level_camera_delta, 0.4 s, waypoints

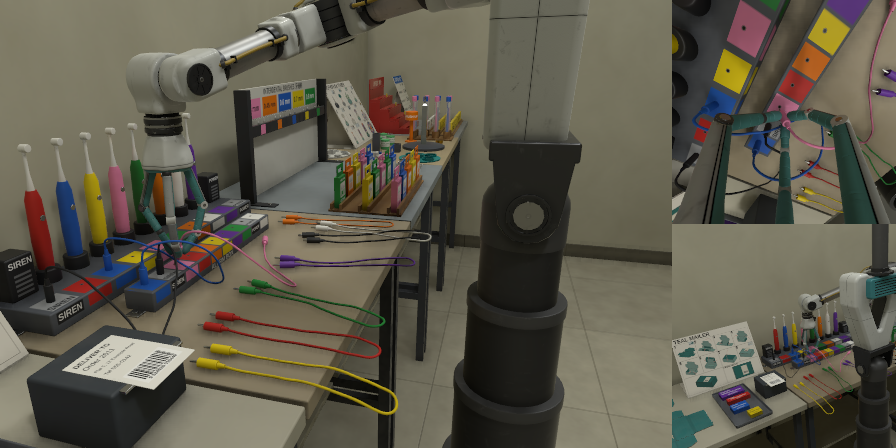R -283 324 856, 0 100 0, 95 0 -30, 9, tips 0 -11 197, 9 7 198, -9 7 198. Base. Camera 391, 0 31 95, 100 1 0

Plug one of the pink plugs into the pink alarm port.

R488504504501500500491t500508498i489492496m511492496 B500499500
